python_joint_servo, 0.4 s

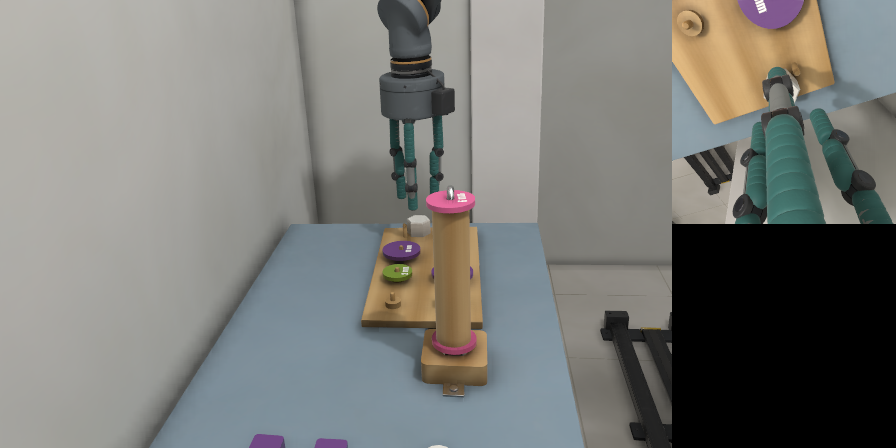R joints 30 -7 70 59 -16 59 -154, 647 -264 84, 1 0 -100, 90 44 0, 48. Torso joints 836. Base. Camera 529 752 476, 23 -89 -39, -97 -21 -9
arm.servo_j([0.521, -0.129, 1.222, 1.027, -0.278, 1.035, -2.694])
arm.gripper.move(0.048)
torso.move(0.836)
base.move(0.000, 0.000, 0.000)

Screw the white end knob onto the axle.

arm.servo_j([0.518, -0.119, 1.302, 0.977, -0.267, 0.999, -2.679])
